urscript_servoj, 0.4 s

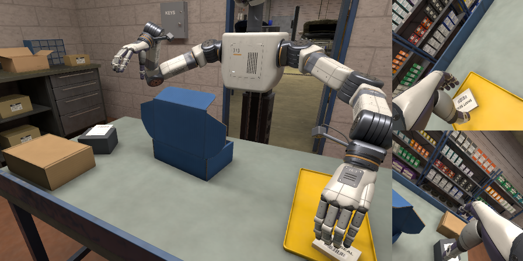R joints 54 48 -24 118 43 -86 33, 595 -265 313, 38 3 -93, 92 9 38, 96, tips 15 -12 123, 21 105 124, 4 106 126, -12 107 122, -28 105 102. L joints 68 47 -63 48 82 -52 -24, 719 463 65, 2 7 -100, -96 29 0, 73, tips 16 -3 125, 21 -90 125, 4 -91 126, -13 -90 122, -28 -92 108. Torso joints 660. Base. Camera 1185 427 450, -76 -52 -40, -56 83 -1
servoj([0.9399, 0.8386, -0.4149, 2.0576, 0.7592, -1.4979, 0.5755]) # right
rq_move(0) # right
set_thumb([0.015, -0.012, 0.123]) # right
set_index([0.021, 0.105, 0.124]) # right
set_middle([0.004, 0.106, 0.126]) # right
set_ring([-0.012, 0.107, 0.122]) # right
set_little([-0.028, 0.105, 0.102]) # right
servoj([1.1892, 0.8202, -1.0942, 0.8380, 1.4286, -0.9078, -0.4185]) # left
rq_move(62) # left
set_thumb([0.016, -0.003, 0.125]) # left
set_index([0.021, -0.090, 0.125]) # left
set_middle([0.004, -0.091, 0.126]) # left
set_ring([-0.013, -0.090, 0.122]) # left
set_little([-0.028, -0.092, 0.108]) # left
set_torso([0.660])
set_base([0.000, 0.000, 0.0000])

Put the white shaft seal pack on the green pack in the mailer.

servoj([0.9387, 0.8389, -0.4149, 2.0578, 0.7588, -1.4970, 0.5759]) # right
set_thumb([0.016, -0.012, 0.123]) # right
set_index([0.021, 0.106, 0.125]) # right
set_ring([-0.012, 0.106, 0.122]) # right
servoj([1.1603, 0.7925, -1.1263, 0.7788, 1.4860, -0.8446, -0.4996]) # left
rq_move(105) # left
set_thumb([0.015, -0.006, 0.124]) # left
set_index([0.021, -0.087, 0.125]) # left
set_middle([0.004, -0.087, 0.125]) # left
set_ring([-0.013, -0.088, 0.122]) # left
set_little([-0.028, -0.090, 0.109]) # left
